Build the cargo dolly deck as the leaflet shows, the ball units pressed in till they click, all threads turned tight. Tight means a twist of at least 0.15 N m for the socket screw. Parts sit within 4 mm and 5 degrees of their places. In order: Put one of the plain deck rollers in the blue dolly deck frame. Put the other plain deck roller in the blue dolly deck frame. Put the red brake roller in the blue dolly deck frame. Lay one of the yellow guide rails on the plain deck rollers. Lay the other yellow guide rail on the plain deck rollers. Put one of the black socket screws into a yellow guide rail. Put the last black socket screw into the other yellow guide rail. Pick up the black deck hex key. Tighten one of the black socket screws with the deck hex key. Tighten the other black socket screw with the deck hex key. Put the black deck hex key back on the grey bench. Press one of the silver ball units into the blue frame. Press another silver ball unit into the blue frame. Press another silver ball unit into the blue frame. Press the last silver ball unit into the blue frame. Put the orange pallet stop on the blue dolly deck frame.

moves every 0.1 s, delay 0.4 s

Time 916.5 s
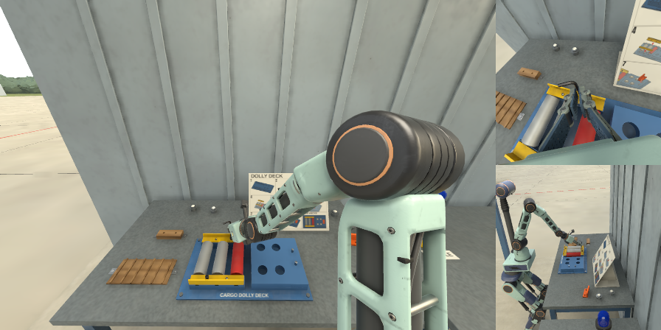C523 R484633386462566565585499552006e541516296

hold
R500500499
hold
R500501500
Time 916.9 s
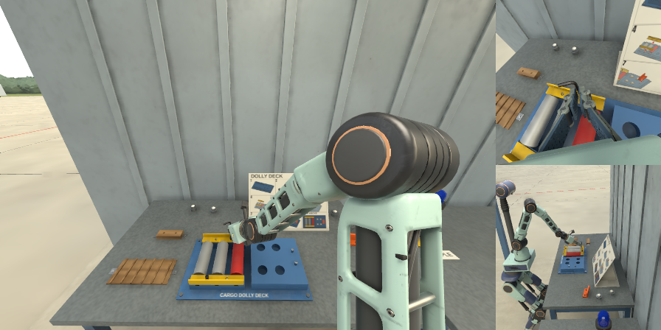C523 R484634386462566565585499552006e541517297

R500502501
R500502501
R500502500
R500503500
R500504500
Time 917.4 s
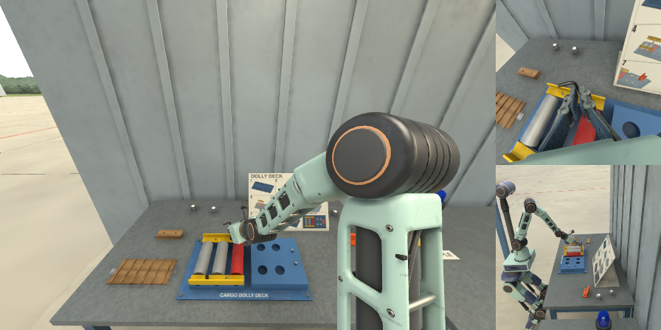C523 R484634386462566565585499552006e541517298

hold
hold
hold
R500500500500500500540
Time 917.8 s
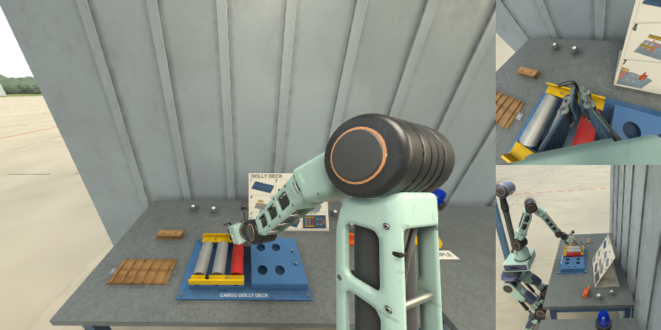C523 R484635386462566565585499552006e541517299

R500500500500500500540
R500500500500500500540
R500500500500500500540
R500500500500500500540
R500500500500500500532
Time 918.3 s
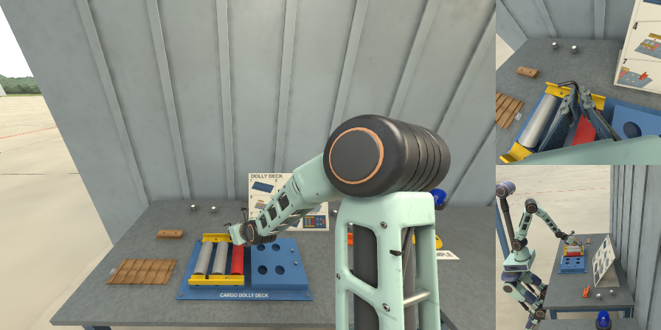C523 R484635386462566565585499552006e541517299

hold
hold
R499500500497500498500
R497499500491500495500
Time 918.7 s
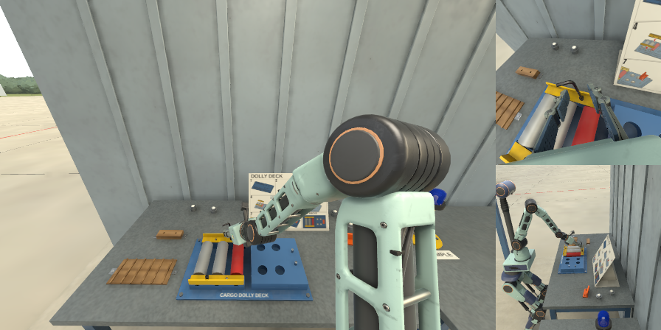C523 R484635386462566565585499552053e541517299

R494497500486500492500
R493495500484500491500
R493494501483500491500
R495493502483500490500
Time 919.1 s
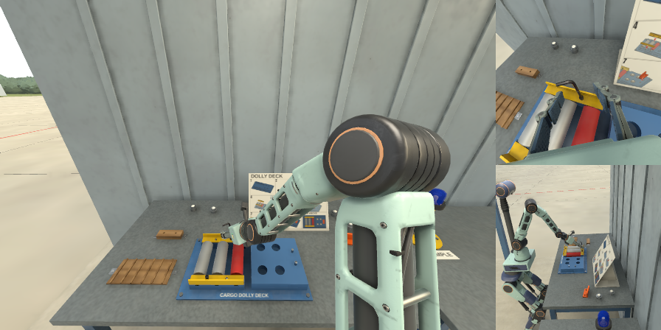C523 R484636386462568563585499552070e540517299

R496494502483500490500
R497494503483500490500
R498495504483500490500
R498495503483500490500
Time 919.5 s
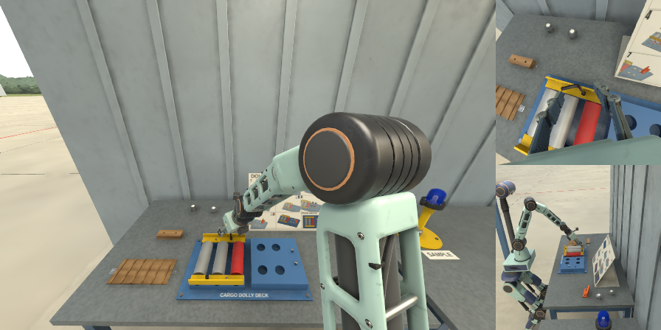C523 R481634387472584546585499553070e529516295

R498495503483500490500
R498495503485500492500
R499497495490501494500
R500498482496502497500
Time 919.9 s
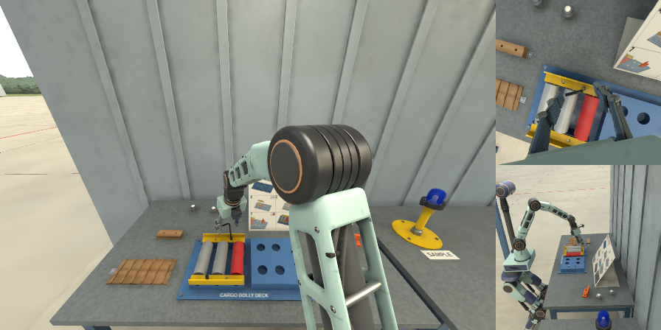C523 R480631388487597522585499553070e521520302

R494499476499503500500
R486500479500504500500
R480501488500503500500
R475500496500503500500
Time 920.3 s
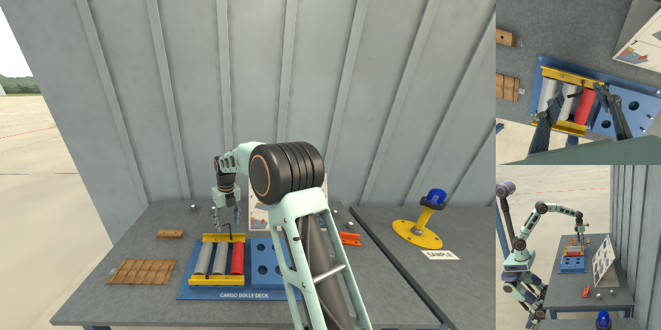C523 R479629388500600501585500552070e516528312

R477500507500504500500
R481501517499504500500
R490501522499503500500
R500500525500503501500
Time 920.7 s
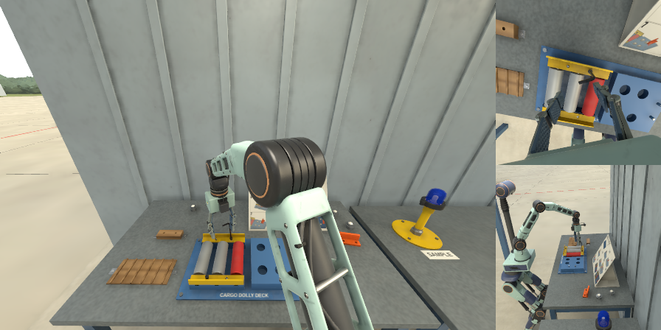C523 R474628380500600501588500548070e514525307

R510500522501503501500
R518500516501503500500
R521500506500504500500
R523500497500504500500
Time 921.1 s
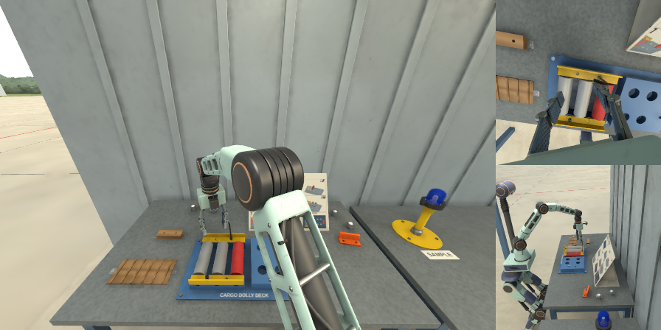C523 R466629385501600500590499543070e509531313

R519500488500504500500
R511500480500504500500
R501500477500503500500
R490500479500503500500
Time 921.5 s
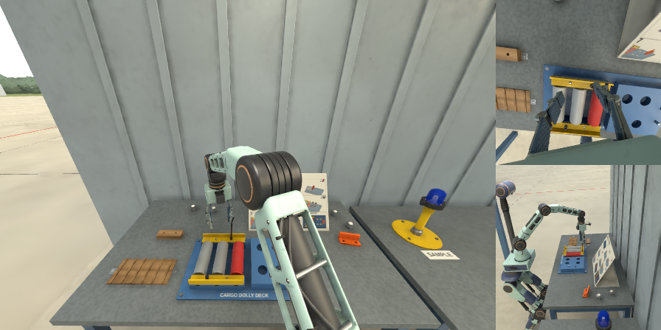C523 R472629392500600500593500538070e511534316

R481500486500504500500
R477500495500504500500
R476500505500503500500
R479501515499503500500
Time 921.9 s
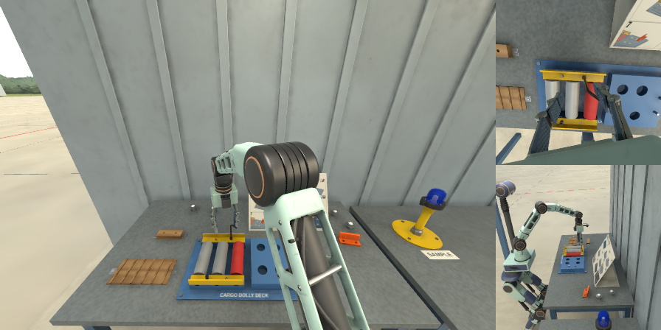C523 R477629385500600500594500533070e514527310

R488501522499504500500
R498501525500504500500
R508500523501503501500
R517500518501503501500
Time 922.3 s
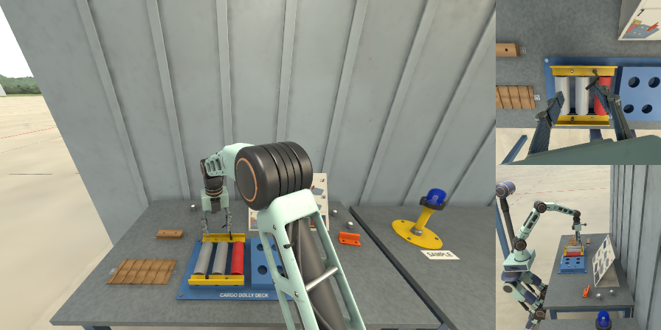C523 R468628382500600501596500528070e510528310

R522500509500503500500
R523500498500503500500
R520500489501504500500
R513500481500504500500
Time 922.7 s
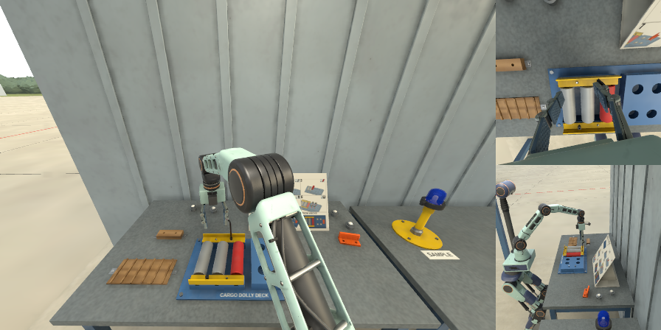C523 R467629392500600500598500522070e507535317

R502500478500503500500
R492500479500504499500
R483499484499504499500
R477500493499503500500
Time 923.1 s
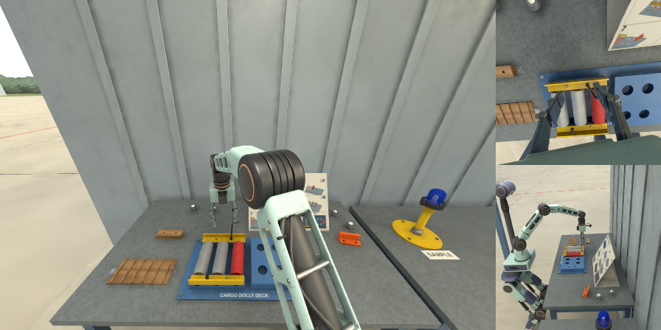C523 R476629392500600501599500517070e511532315

R477501503500503500500
R480500513500503500500
R487500521500504500500
R497501525500504501500
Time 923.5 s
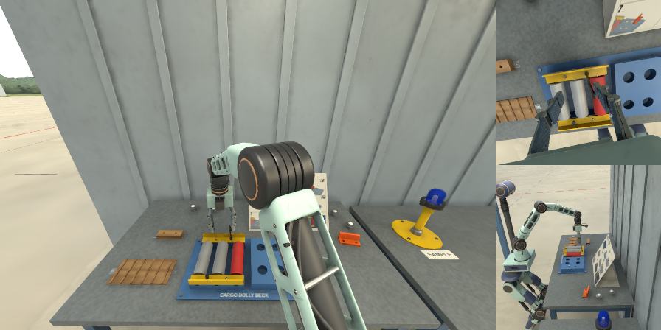C523 R473629384500600501599500511070e511528310

R507501523500503501500
R516500519500503500500
R521500511500503500500
R524500500501504500500
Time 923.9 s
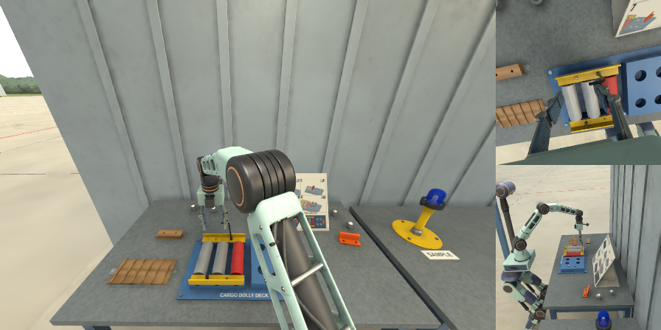C523 R465629388501600500600499506070e506533314

R521500490501504500500
R514500482500503500500
R505500479500503500500
R494500478500504500500
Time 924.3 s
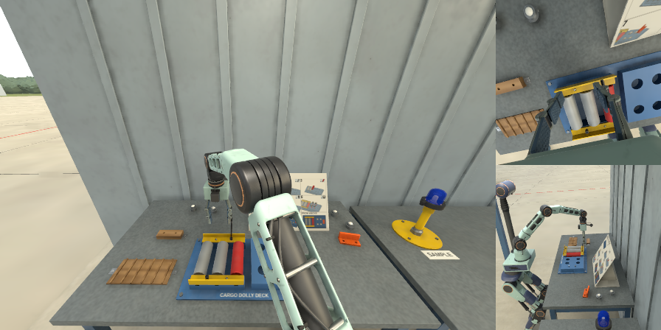C523 R470629396500600500600500501070e507537319

R485500483499504500500
R478500492499503500500
R477501502500503500500
R478501511500504500500
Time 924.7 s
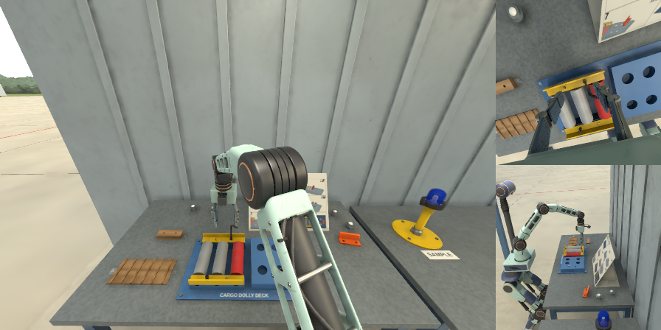C523 R477629391500600501600500496070e511530313

R486500520500504500500
R495500525500503500500
R506500524500503500500
R515500520500504500500
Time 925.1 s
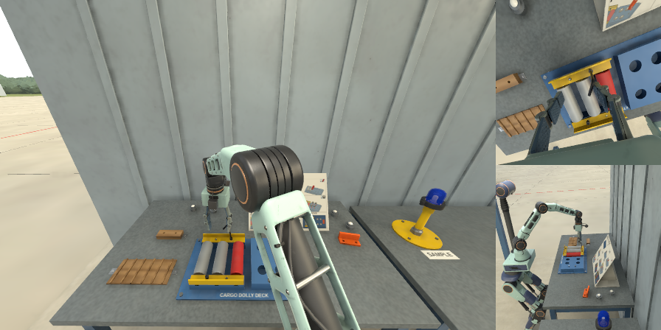C523 R469629386500600501599500490070e507530311

R521500512500504500500
R524500502500503501500
R521500492501503501500
R516500484501504500500
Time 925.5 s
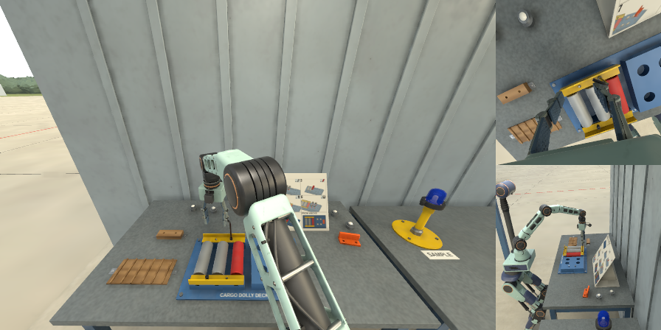C523 R465629394500600500599500485070e504538318

R506500478500504499500
R496500478500503499500
R487500483500503500500
R479500489499504500500
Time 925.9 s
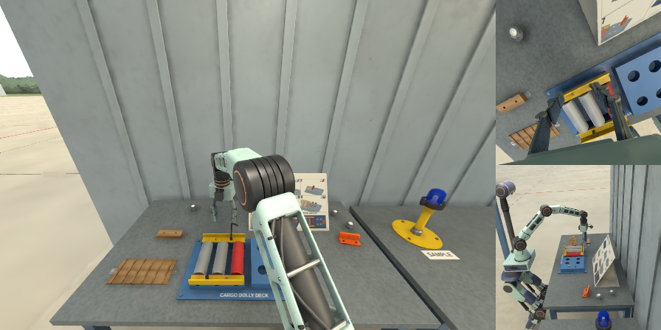C523 R475629397499600500598501479070e509536318

R481500495499503500500
R491501499
R510500503
R534500510
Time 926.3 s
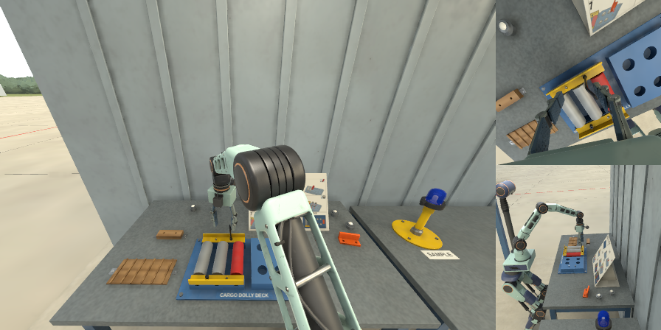C523 R475629388500600501596501474070e509530312

R538500511
R519500505
hold
hold
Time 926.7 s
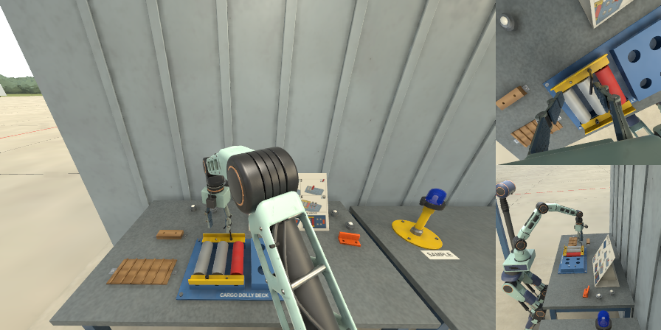C523 R471629387500600500596500471070e508531312

hold
hold
R500500500
hold
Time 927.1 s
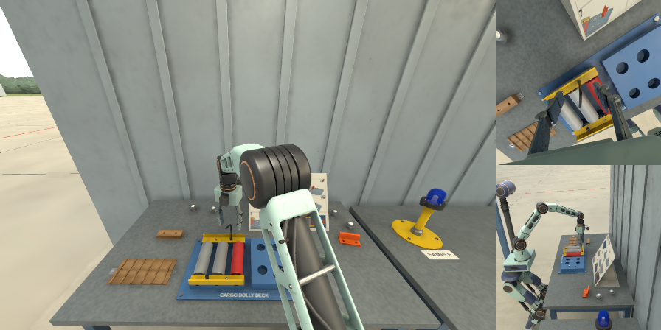C523 R481630390500600500596500471070e512530312

hold
hold
hold
hold
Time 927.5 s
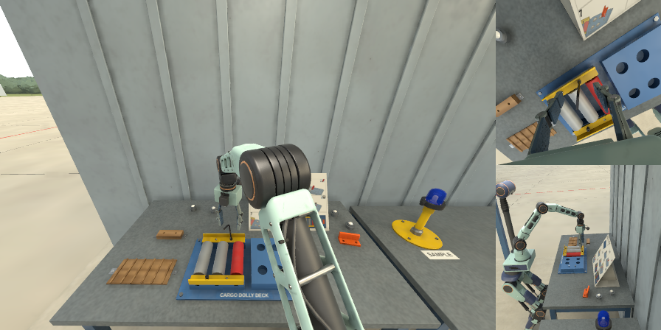C523 R481629390500600500596500471070e512530312

hold
hold
hold
hold
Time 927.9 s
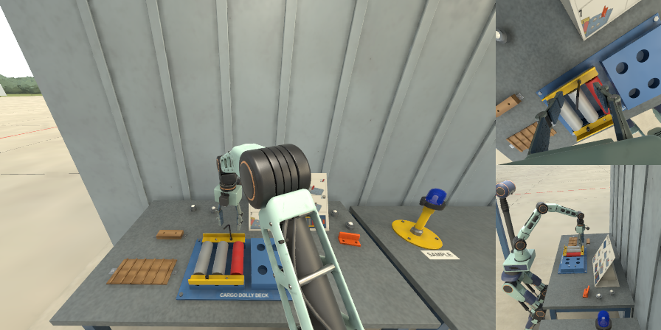C523 R481629390500600500596500471070e512530312

hold
hold
hold
hold
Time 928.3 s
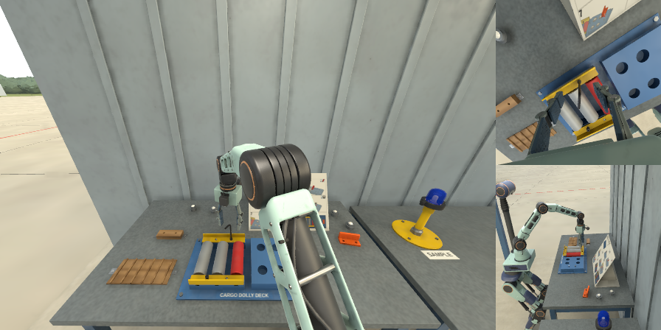C523 R481629390500600500596500471070e512530312

hold
hold
hold
hold
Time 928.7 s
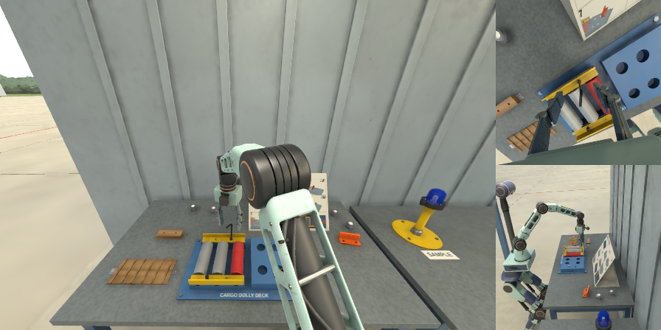C523 R481629390500600500596500471070e512530312

hold
hold
hold
hold
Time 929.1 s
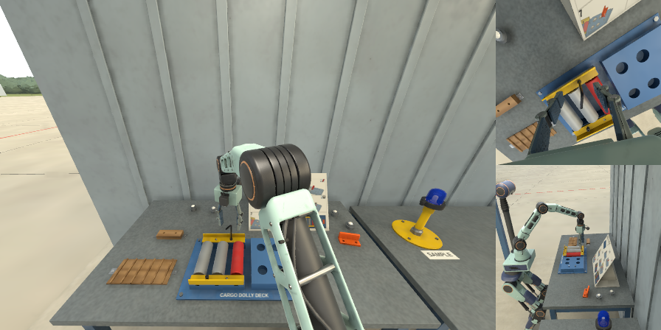C523 R481629390500600500596500471070e512530312

hold
hold
hold
hold
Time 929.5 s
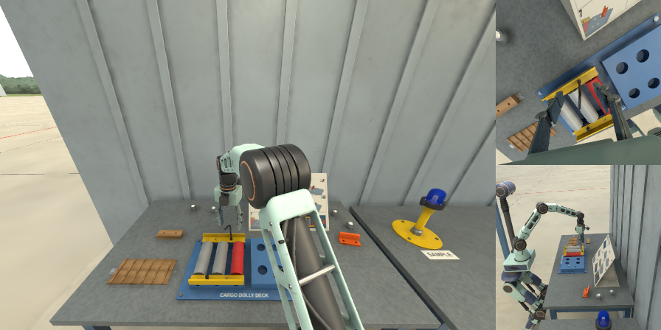C523 R481629390500600500596500471070e512530312

hold
hold
hold
hold
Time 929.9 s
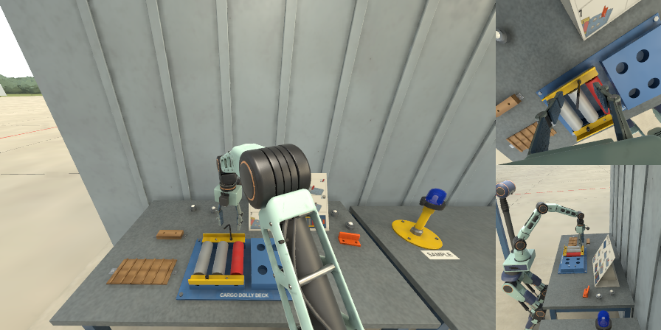C523 R481629390500600500596500471070e512530312

hold
hold
hold
hold
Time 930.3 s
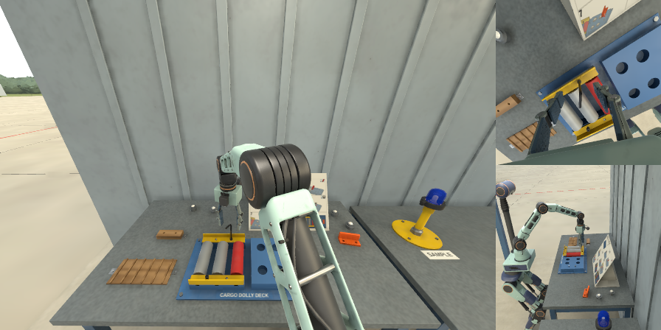C523 R481629390500600500596500471070e512530312

hold
hold
hold
R501501500500516499460
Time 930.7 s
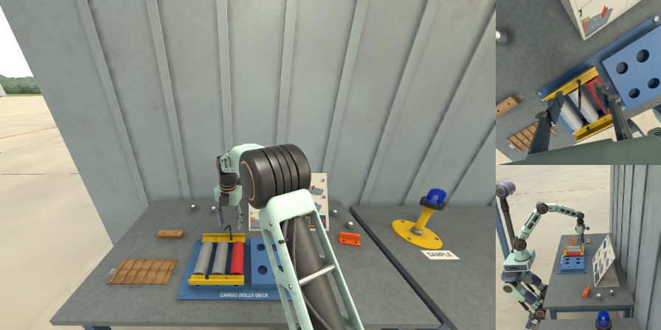C523 R481629390500600500596500471070e512530312

R502501500501529498460
R500501500501521499460
R500500500500508500460
R501500500500501500460
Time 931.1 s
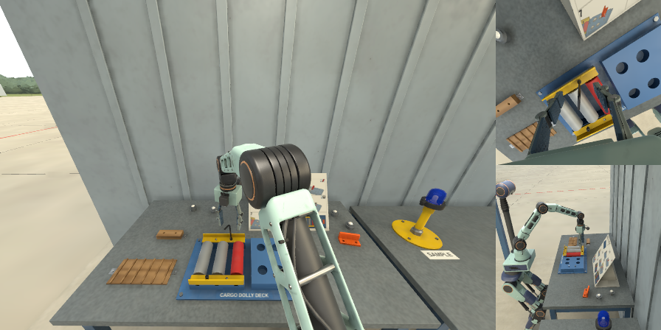C523 R481629390500600500596500471070e512530312

R500500500500503500463
R500500500500517500500
R500500501499533501500
R500501501499540501500
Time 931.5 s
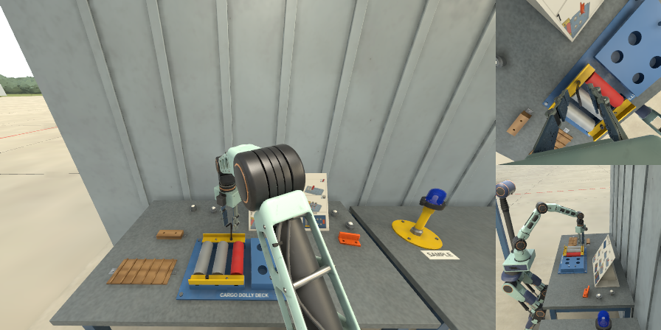C523 R482630390501600501584499445036e509530312

R500501500500539500500
R500501500500531500500
R500501500500520500500
R500501500500510500500
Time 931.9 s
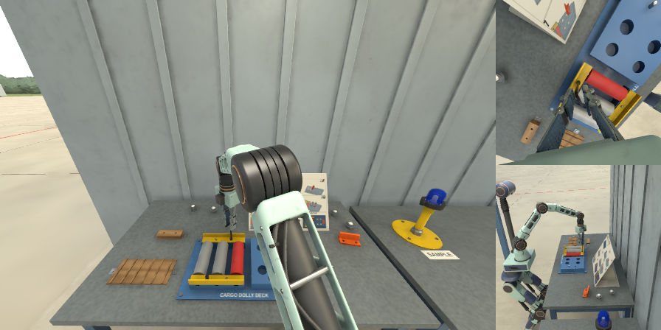C523 R482630390501600500566499425014e508530311

hold
hold
R500501500499509499500
R500501500499516499500
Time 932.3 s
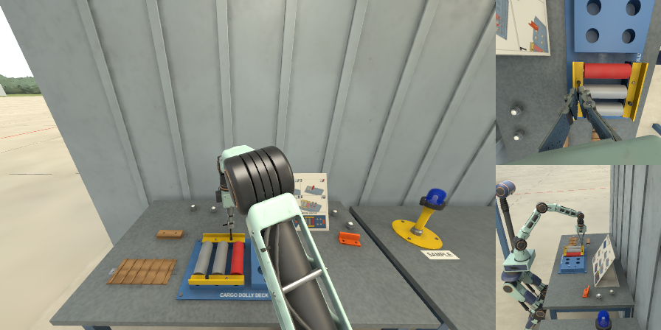C523 R482630391501600500526500404005e505531311

R500501500500512500500
hold
hold
hold
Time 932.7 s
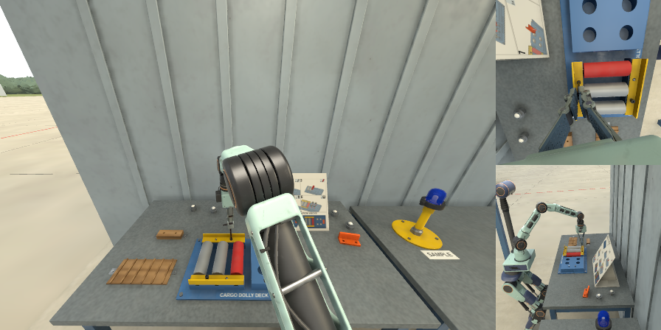C523 R482630391501600500520500402005e505531310

R499500500499495499500
R499498500499490499500
R500492500499493500500
R500485500
